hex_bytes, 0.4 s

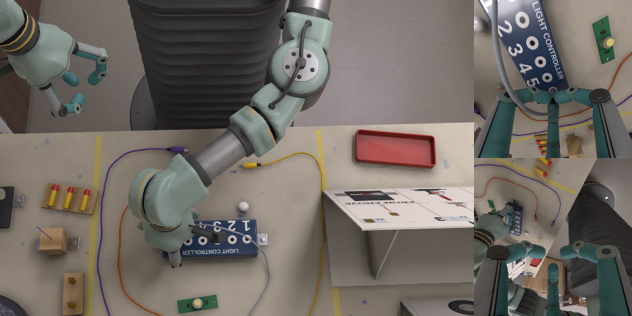R -220 772 436, 34 94 1, 12 -6 99, 25, tips 0 -21 132, 18 10 132, -18 11 132. L -91 1004 251, -1 100 -1, 21 -1 -98, 7, tips 0 11 131, 10 -6 132, -10 -6 133. Base. Camera 1055, 3 92 38, 100 -3 0

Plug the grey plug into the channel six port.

8008047FF800800800D1A800800800800800800800800800800805831800800800FFF80086386387F7AB8A97757B08B1800800800
